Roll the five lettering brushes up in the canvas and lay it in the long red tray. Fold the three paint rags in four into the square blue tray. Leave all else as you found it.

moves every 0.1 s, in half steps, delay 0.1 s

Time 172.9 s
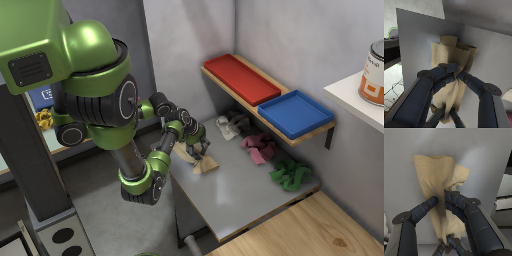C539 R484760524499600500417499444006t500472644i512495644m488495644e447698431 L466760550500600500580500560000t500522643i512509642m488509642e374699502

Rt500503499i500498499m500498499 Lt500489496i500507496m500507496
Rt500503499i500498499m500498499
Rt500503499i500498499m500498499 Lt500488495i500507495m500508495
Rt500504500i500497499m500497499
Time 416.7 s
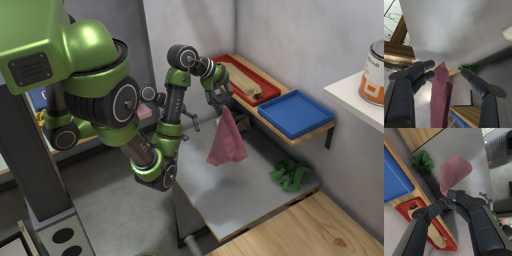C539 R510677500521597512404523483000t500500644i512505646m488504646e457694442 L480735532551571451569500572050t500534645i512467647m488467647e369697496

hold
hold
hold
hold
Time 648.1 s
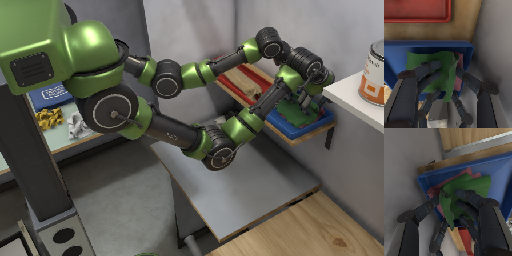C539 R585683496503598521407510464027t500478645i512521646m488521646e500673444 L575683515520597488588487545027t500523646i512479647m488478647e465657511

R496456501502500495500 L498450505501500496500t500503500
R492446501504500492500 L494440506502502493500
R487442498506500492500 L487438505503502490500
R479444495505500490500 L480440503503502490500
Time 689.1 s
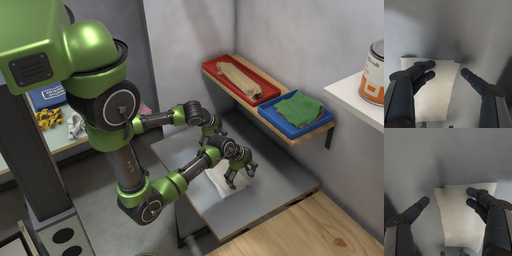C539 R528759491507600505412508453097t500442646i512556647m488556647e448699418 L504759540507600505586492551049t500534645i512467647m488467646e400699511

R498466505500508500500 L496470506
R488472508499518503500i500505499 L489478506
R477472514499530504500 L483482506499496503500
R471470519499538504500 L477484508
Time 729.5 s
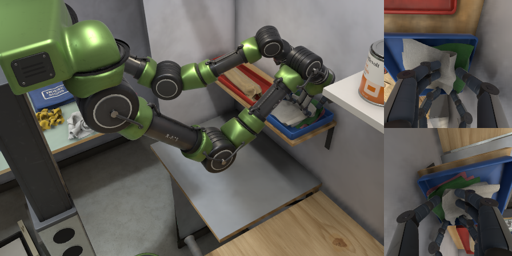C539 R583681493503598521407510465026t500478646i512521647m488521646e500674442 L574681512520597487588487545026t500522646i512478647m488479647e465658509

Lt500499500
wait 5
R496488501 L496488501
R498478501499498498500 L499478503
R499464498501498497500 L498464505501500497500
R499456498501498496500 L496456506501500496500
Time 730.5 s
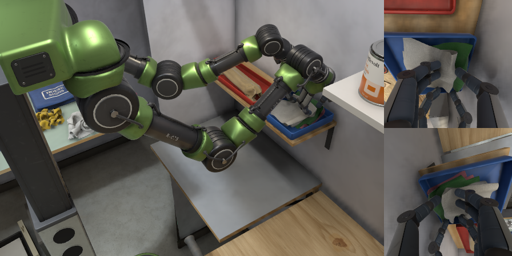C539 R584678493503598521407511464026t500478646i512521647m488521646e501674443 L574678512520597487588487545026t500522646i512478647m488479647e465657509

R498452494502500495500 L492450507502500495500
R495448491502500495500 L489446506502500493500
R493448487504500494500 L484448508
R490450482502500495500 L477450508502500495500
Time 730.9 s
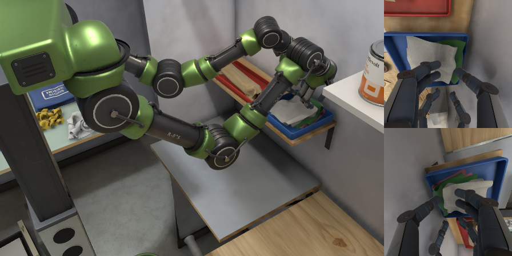C539 R584671492506597523408514464026t500478646i512521647m488521646e502672443 L573670513524596488588484545026t500522646i512478647m488479647e466656510

R485454480502500493500 L471454508502500495500
R481456477502500493500 L467458507504500494500
R481460477502500493500 L465462508504500494500
R481464477502500495500 L465466508502500495500
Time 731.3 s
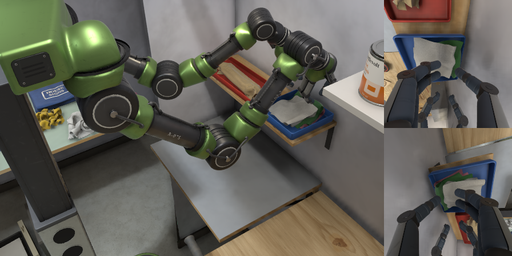C539 R582664489510597524408518464026t500478646i512521647m488521646e503672442 L569664514527596490587480544026t500522646i512478647m488479647e464658510

R483470481503500497500 L470470506501500496500
R485476486501500497500 L477476506501500496500
R488484491501500497500 L484484503
hold
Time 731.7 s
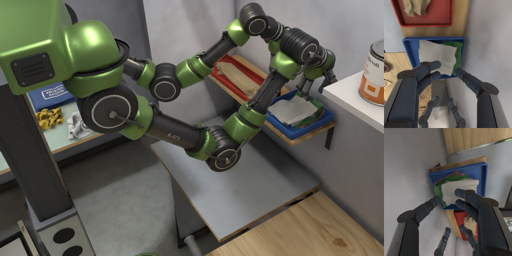C539 R580660486511596525409520465026t500478646i512521647m488521646e503672441 L566660515529595491587478544026t500522646i512478647m488479647e463660510

hold
hold
R485496495t500496500i500504500m500504500 L478496503503500501500t500504500i500497500m500496500
R471494489500502500500t500487500i500513500m500512500 L460492508504500501500t500512500i500488500m500488500
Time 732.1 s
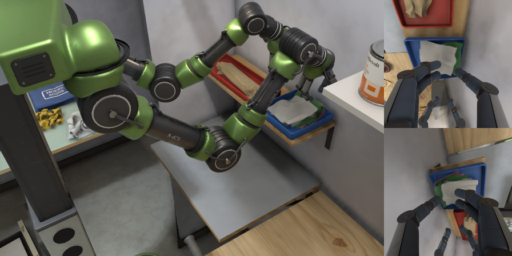C539 R580659485512596525409520465028t500477646i512522647m488522646e503672441 L565659515529595491587478544028t500523646i512478647m488478647e463660510

R453492480500504500500t500480500i500520500m500520500 L436490512506498500500t500520500i500481500m500480500
R440488474t500475500i500525500m500525500 L422486514508496499500t500525500i500475500m500475500
R430490469500504500500t500474500i500527500m500527500 L412486516511496500500t500527500i500473500m500473500
R430490469499504498500t500473500i500527500m500526500 L409484517511496500500t500527499i500472499m500473499
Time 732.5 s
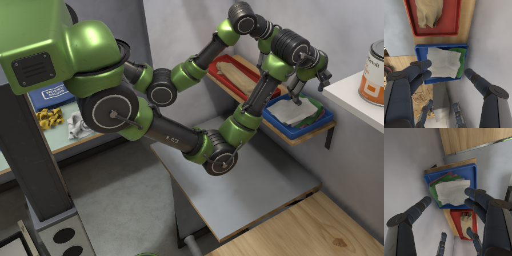C539 R572658482512596525408521466081t500450646i512548647m488548647e499676439 L554658517529596496586476545081t500550646i512452647m488452648e458666510

R430496469497504499500t500476500i500522500m500526500 L408488515509496501500t500523500i500477500m500475499
R431502471498504501500i500516499m500517499 L408494515509496501500i500485500m500483499
R431510471496504501500t500492499i500509499 L408502515507496502500t500509499i500491499
R429516474 L408506515505496502500
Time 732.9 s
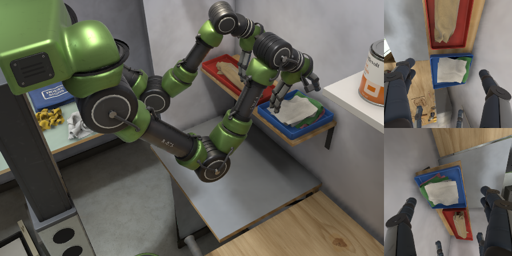C539 R561658477514596524407521469126t500426646i512572647m488573647e494680438 L540657519529596501585473545126t500573646i512428647m488427647e452673509

R432524475496504501500m500501500 L407510513503496503500
R433528477 L407512513503496503500t500501500i500499500
R433530477496504501500 L409514513503496503500
R435530478 L409516513503496503500
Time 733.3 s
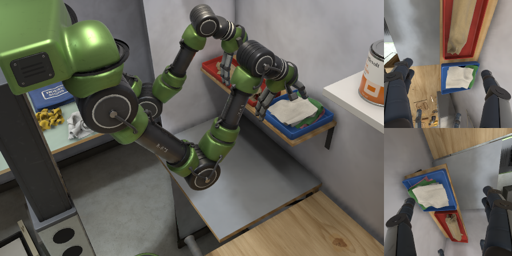C539 R549663472514597522407520470126t500425646i512574647m488574647e486686435 L524659522528596504584473547126t500575645i512426647m488426647e444680510

R435530478496504501500 L409516513503496503500
R435532478 L409516513503496503500
R433532477496504501500 L409514513503496503500
R434532476496504501500 L409514513503496503500
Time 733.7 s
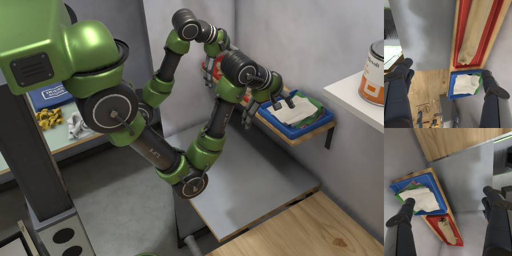C539 R541668469514597521406519472126t500425646i512574647m488574647e477691432 L512661523527596506584474548126t500575645i512426647m488426647e436685510

R437530478 L413514511503496503500
R442526480496502501500 L419514509
R452522483498502501500 L431512509503498503500
R461518486498502501500 L445508507
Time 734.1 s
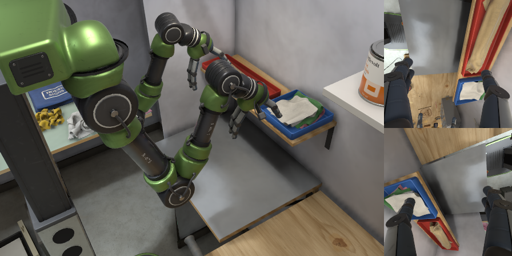C539 R531673465514597519406518473126t500425646i512574647m488574647e468695428 L497664525526596508583474549126t500575646i512426647m488426647e428690510

R476512492 L466504506
L482502502
hold
hold
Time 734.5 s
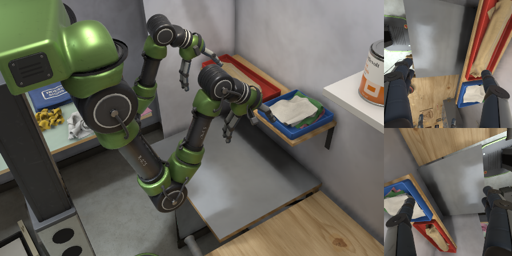C539 R529674464514597518405518473126t500425646i512574647m488574647e465696426 L494664526525596509583474549126t500575646i512426647m488426647e425691510

hold
R496498499
hold
hold
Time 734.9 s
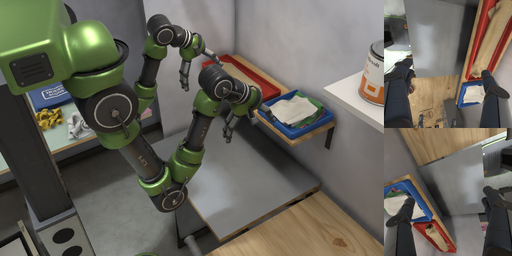C539 R529674464514597518405518473126t500425646i512574647m488574647e465696426 L494664526525596509583474549126t500575646i512426647m488426647e425691510

R495498498 L497500497
hold
hold
hold
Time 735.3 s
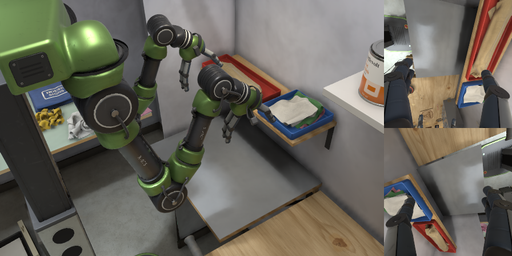C539 R528674464514597518405518473126t500425646i512574647m488574647e465696426 L494664525525596509583474549126t500575646i512426647m488426647e425691510

hold
hold
hold
hold
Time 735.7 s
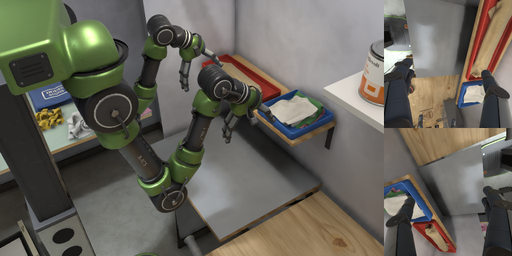C539 R528674464514597518405518473126t500425646i512574647m488574647e465696426 L494664525525596509583474549126t500575646i512426647m488426647e425691510

hold
hold
hold
hold
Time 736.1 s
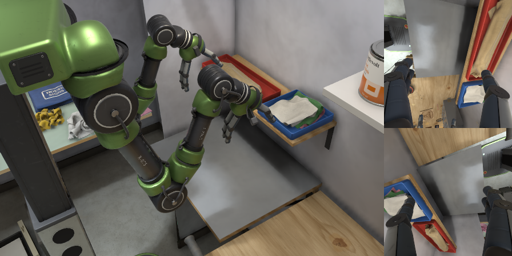C539 R528674464514597518405518473126t500425646i512574647m488574647e465696426 L494664525525596509583474549126t500575646i512426647m488426647e425691510

done
